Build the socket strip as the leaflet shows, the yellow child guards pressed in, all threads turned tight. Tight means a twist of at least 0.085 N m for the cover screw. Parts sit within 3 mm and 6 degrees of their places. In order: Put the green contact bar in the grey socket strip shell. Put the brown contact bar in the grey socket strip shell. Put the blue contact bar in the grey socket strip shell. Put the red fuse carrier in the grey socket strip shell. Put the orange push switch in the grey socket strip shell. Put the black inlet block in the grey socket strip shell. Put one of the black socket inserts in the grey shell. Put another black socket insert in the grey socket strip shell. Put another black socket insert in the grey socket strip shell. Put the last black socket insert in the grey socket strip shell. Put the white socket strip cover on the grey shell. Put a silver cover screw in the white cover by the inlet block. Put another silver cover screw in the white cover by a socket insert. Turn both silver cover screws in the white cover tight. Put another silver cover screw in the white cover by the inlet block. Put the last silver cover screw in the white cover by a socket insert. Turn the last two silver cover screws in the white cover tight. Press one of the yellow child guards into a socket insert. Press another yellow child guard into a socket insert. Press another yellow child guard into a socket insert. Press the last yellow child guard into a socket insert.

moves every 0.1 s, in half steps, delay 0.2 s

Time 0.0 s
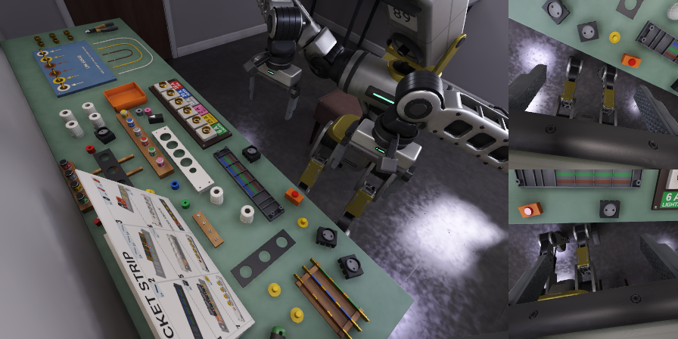C552 R521610395500600500422500563110e511555466 L567607334500600501422499563110e633570311

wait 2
L499502504503500500500
L499502510507500501500
L498504517510502501500e500500500
L497504524516502501500e503498500
L496504534520502502500e500498500
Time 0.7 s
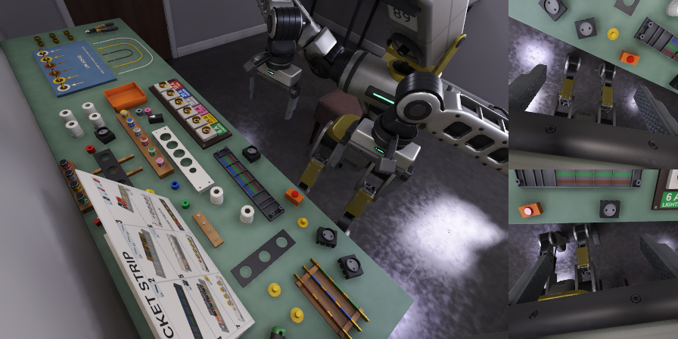C552 R521610395500600500422500563110e511555466 L567608336499600505422496563110e633571311

L494502538523500502500e501502499
L495500544528500502500e501502499
L493498551533500503500e501502499
L491494557535498503500e504502498
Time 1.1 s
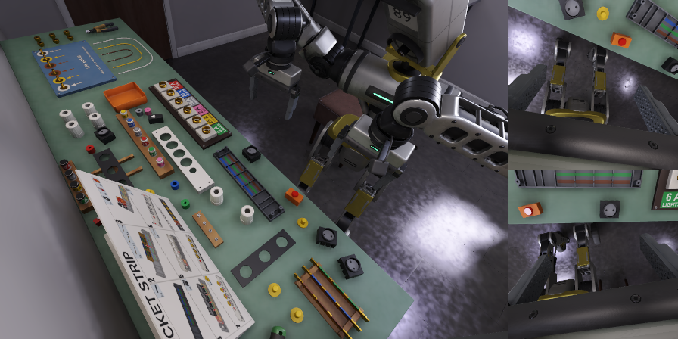C552 R521610395500600500422500563110e511555466 L566608344498598522423484562110e633571310

L489488561541496503500e503506497
L487478561544494503500e503504497
L484472561547490503500e506504497
L480464563550486502500e506504497
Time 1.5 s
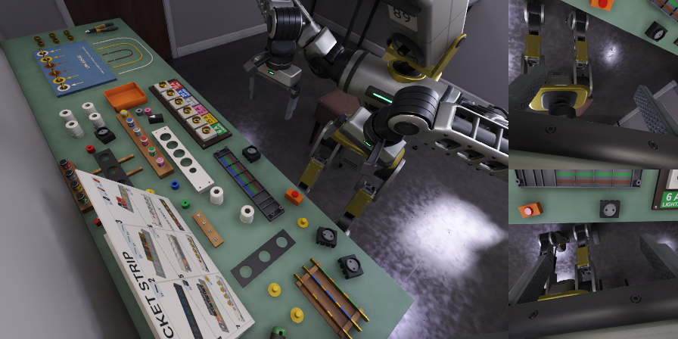C552 R521610395500600500422500563110e511555466 L563606357495587549422466553110e634572310

L477452560554484501500e506506497
L471444552557480501500e507506496
L463436542558476499500e507506496
L457430531559472498500e506504497
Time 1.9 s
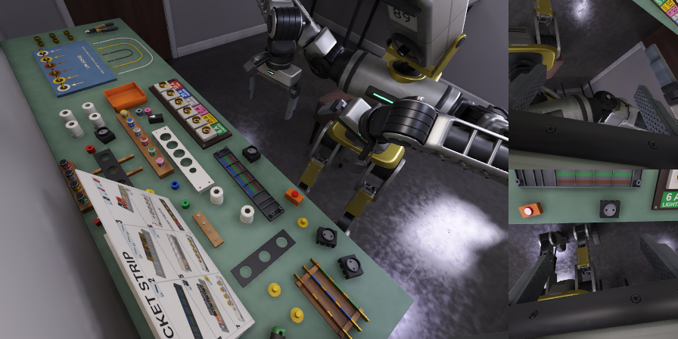C552 R521610395500600500422500563110e511555466 L558596369486562578418449526110e635572309

L450426516562468495500e507506496
L443426499562464492500e507506496
L436428481562460489500e507506496
L431434463562456484500e507508496
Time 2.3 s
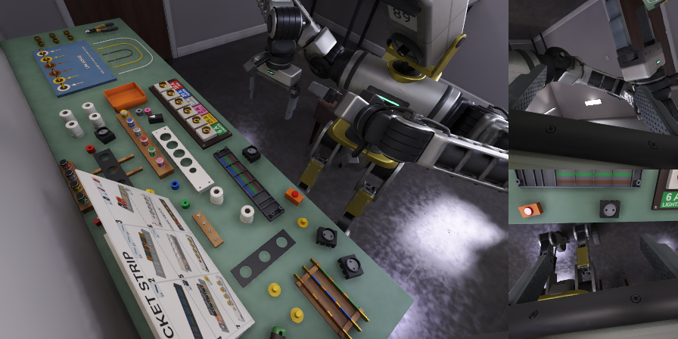C552 R521610395500600500422500563110e511555466 L547580373467523592415451482110e636573309

L427444443562454481500e507508496
L427460426560452477500e507508496
L426478412560450471500e507506496
L430498399558450467500e507506496
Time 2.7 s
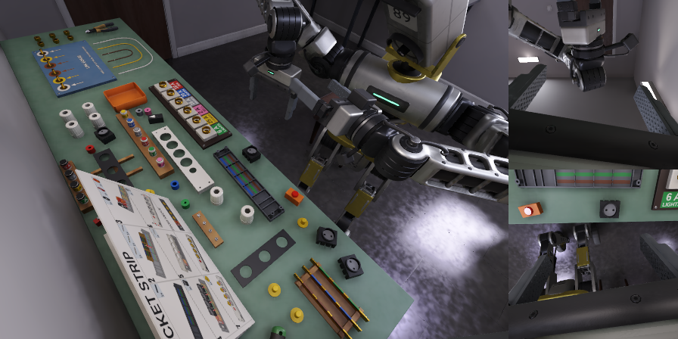C552 R521610395500600500422500563110e511555466 L532569362438491578424481438110e637574308

L437520392557450463500e507508496
L446542387556452457500e507508496
L456564388556452454500e507508496
L466586387555450447500e506508497
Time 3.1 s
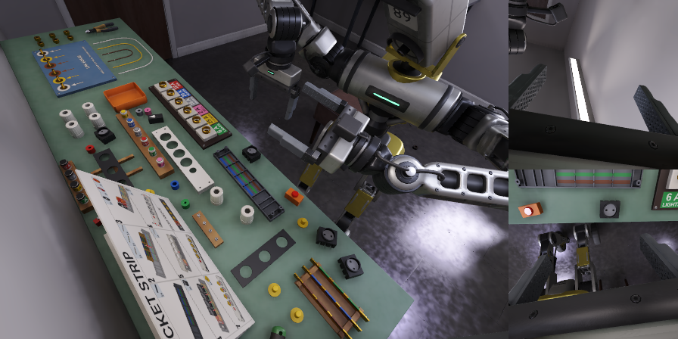C552 R521610395500600500422500563110e511555466 L518572339412486545453531417110e638576307

L478604392553452440500
L494606401552452439500e499504499
L508602415547454440500e497506497
L521598421542456443500e496506499
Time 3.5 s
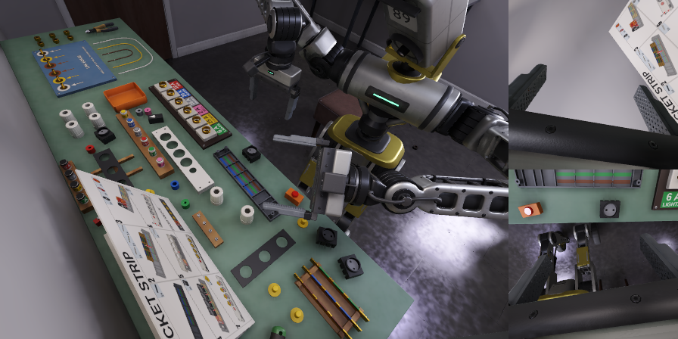C552 R521610395500600500422500563110e511555466 L513593316402516510504572431110e639576307

L534594431539458446500e494504500
L546588442536456449500e496500502
L555580453534458452500e496498502
L559570462532460454500e494502500
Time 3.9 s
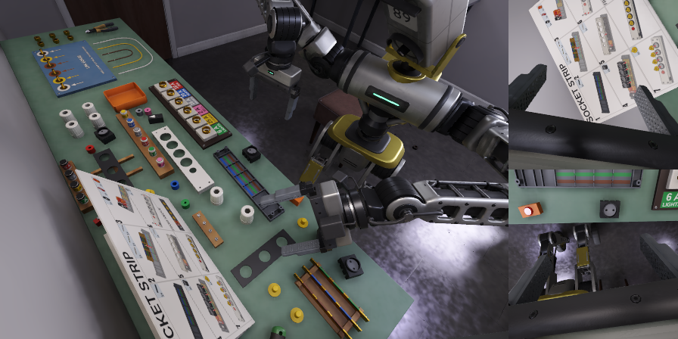C552 R521610395500600500422500563110e511555466 L520614301416553491553577464110e638577307

L564564472529460454500e494502500
L569558479528462455500e494504500
L570548486527464459500
L569540490524466462500
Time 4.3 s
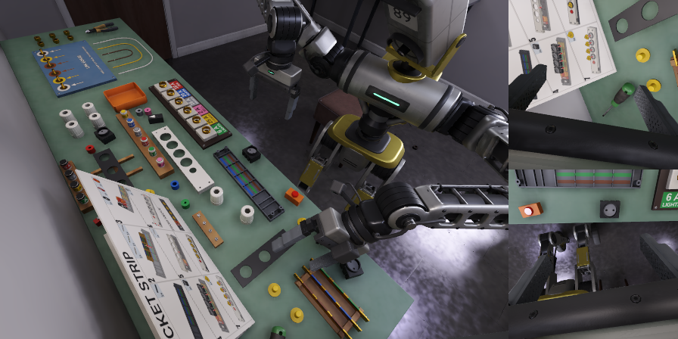C552 R521610395500600500422500563110e511555466 L534628295443581485581558500110e637578307

L569532493521466465500
L569528493520464467500e499506499
L566524493520464470500e500508497
L561520494517468472500e500506497
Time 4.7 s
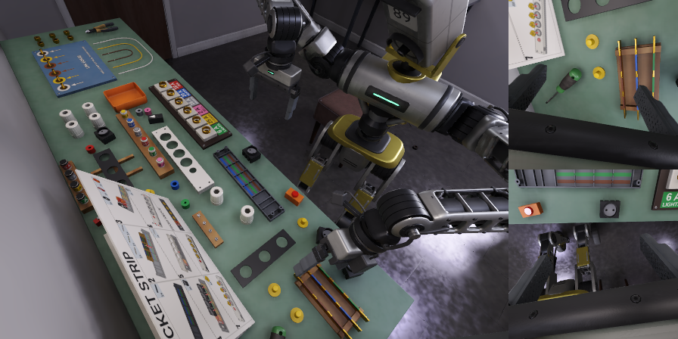C552 R521610395500600500422500563110e511555466 L549635293469594489589533531110e637578307

L555514497515470475500e501504499
L548510501512474478500e501504499
L540506501509478481500e501504499
L533504500508484483500
